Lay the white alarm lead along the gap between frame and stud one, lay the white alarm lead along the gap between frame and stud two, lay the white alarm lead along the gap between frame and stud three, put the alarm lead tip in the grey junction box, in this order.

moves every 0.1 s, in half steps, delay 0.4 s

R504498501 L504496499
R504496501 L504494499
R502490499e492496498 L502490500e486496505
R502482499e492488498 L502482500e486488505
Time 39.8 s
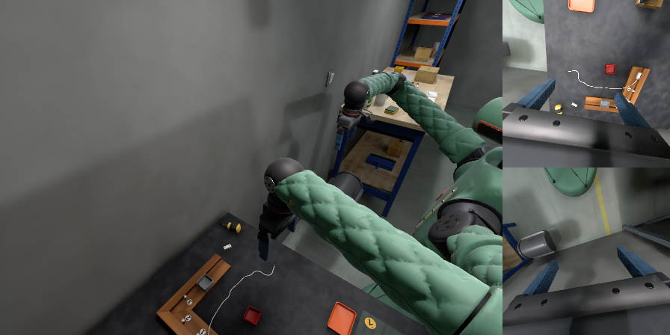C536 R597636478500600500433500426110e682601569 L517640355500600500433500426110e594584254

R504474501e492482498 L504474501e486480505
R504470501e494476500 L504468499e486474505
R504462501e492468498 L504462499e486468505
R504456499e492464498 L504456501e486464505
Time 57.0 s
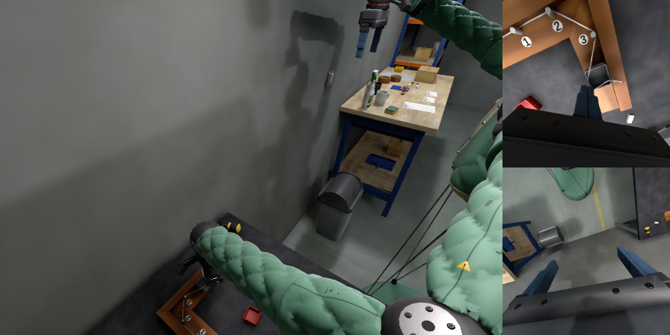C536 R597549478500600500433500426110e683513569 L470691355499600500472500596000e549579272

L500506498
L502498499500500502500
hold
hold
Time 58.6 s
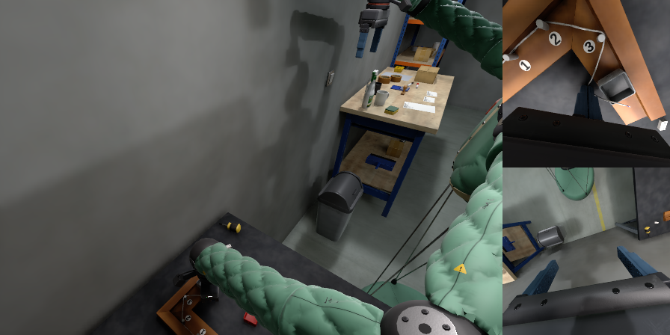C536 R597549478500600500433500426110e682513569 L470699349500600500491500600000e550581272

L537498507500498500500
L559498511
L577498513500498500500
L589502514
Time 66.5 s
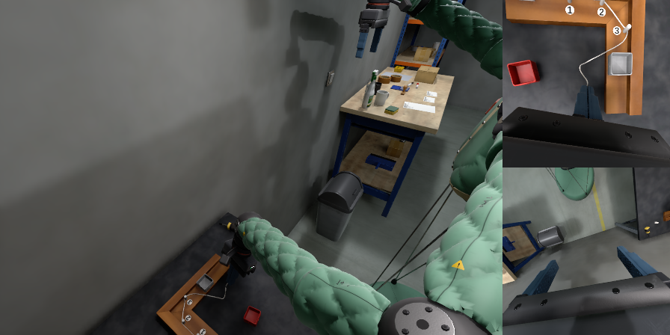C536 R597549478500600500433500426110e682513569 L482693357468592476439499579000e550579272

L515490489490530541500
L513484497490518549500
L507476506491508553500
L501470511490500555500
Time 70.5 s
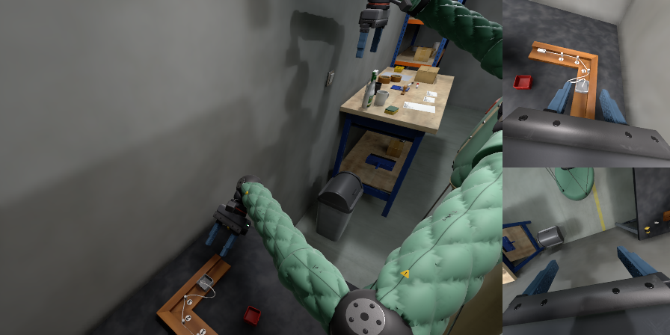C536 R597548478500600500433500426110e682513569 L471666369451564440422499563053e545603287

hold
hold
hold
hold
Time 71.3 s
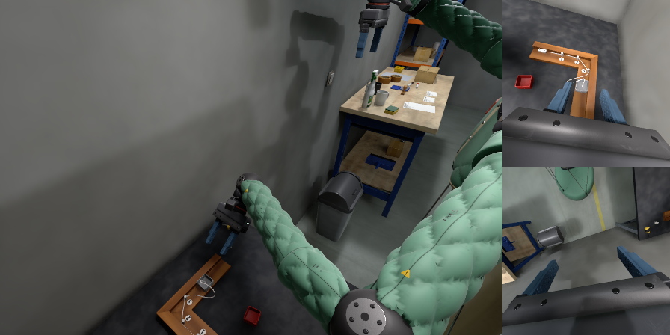C536 R597548478500600500433500426110e682513569 L471666369451564441422499563053e545603287

hold
hold
hold
hold
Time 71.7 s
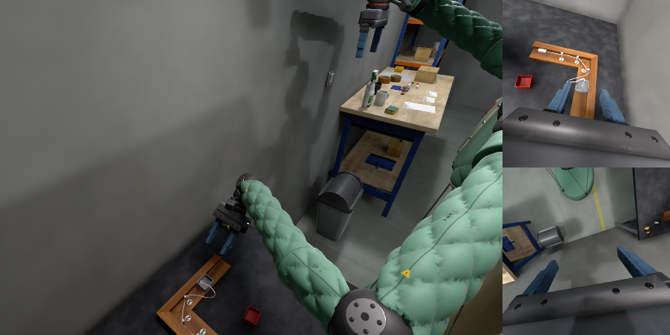C536 R597549478500600500433500426110e682513569 L471666369451564441422499563053e545603287

done
